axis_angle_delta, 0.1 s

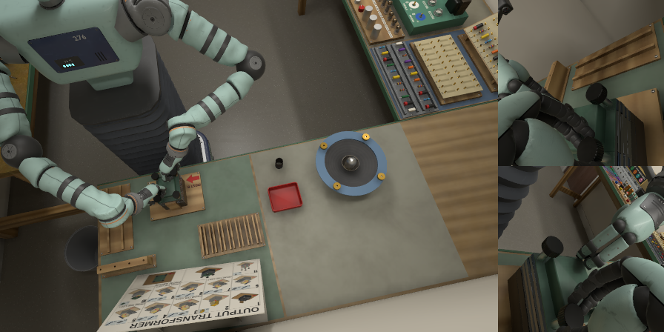R 432 87 135, 0 0 -100, -63 77 0, 21, tips 13 22 105, 20 57 105, 5 56 105. L 352 152 133, -1 0 -100, -63 78 0, 21, tips 12 -22 105, 20 -56 105, 5 -56 105. Base. Camera 780 392 1097, -38 1 -93, 20 98 -7

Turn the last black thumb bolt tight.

right position: -0.1 0.1 0.0; rotation: -0.02 0.01 1.00 5.0; gripper: 1.9; thumb: 0.0 -0.1 0.0; index: 0.0 -0.5 0.0; middle: 0.0 0.1 0.0
left position: 0.1 0.0 0.1; rotation: 0.00 -0.09 1.00 4.9; gripper: 2.0; thumb: 0.1 0.1 0.0; index: 0.0 0.5 0.0; middle: 0.0 -0.1 0.0
base: 0.0 0.0 0.0
